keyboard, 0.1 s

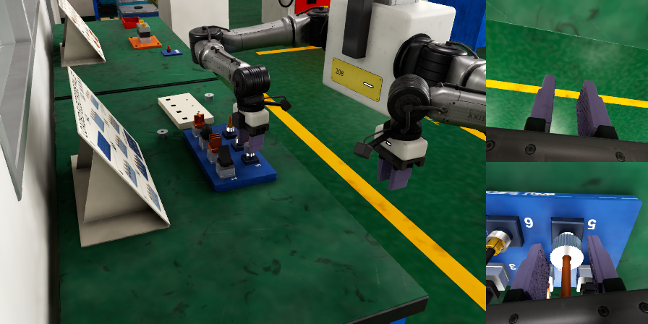R 20 551 1042, -1 100 0, 55 1 -84, 44. L 304 480 755, 0 100 1, -35 0 94, 27. Base. Camera 630, 0 51 86, 100 0 0

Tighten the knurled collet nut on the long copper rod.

R> x40
